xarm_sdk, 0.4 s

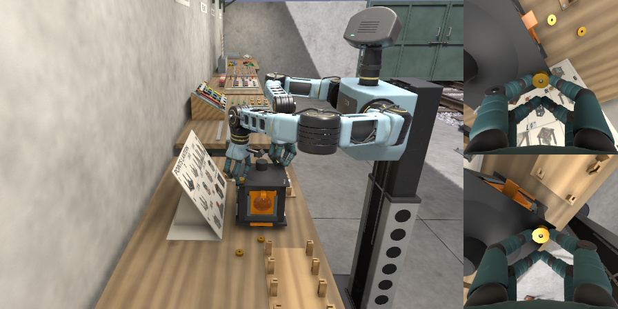R 327 1 196, -4 7 -100, -83 -55 -1, 18, tips 18 -17 130, 19 18 131, -19 4 127, -19 -7 127. L 500 125 197, 7 -4 -100, 51 86 0, 19, tips 18 17 130, 19 -17 131, -19 -5 127, -19 6 126. Base. Camera 492 1059 676, 2 -92 -39, -100 -2 0
right.set_servo_cartesian([326.9, 1.5, 196.1, -179.6, 4.6, -56.3])
right.set_gripper_position(140)
right.move_thumb(18.3, -17.1, 130.1)
right.move_index(18.6, 17.5, 130.8)
right.move_middle(-18.6, 4.5, 127.0)
right.move_ring(-18.6, -6.8, 127.1)
left.set_servo_cartesian([500.2, 125.2, 197.0, 179.9, 4.7, 149.7])
left.set_gripper_position(141)
left.move_thumb(18.3, 17.4, 130.3)
left.move_index(18.6, -17.4, 130.6)
left.move_middle(-18.6, -5.3, 126.6)
left.move_ring(-18.6, 6.1, 126.5)
base.move(0.0, 0.0, 0.0)

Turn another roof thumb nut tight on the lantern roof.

right.set_servo_cartesian([345.8, 2.1, 196.7, -179.8, 4.5, -120.1])
right.set_gripper_position(30)
right.move_thumb(18.4, -3.7, 124.6)
right.move_index(18.6, -4.3, 121.6)
right.move_middle(-18.6, -6.0, 121.7)
right.move_ring(-18.6, 3.2, 121.7)
left.set_servo_cartesian([483.9, 115.9, 197.3, 180.1, 4.7, 85.9])
left.set_gripper_position(29)
left.move_thumb(18.1, 2.7, 124.5)
left.move_index(18.6, 4.9, 120.7)
left.move_middle(-18.6, 4.9, 121.3)
left.move_ring(-18.6, -2.7, 121.9)
base.move(0.0, 0.1, 0.0)
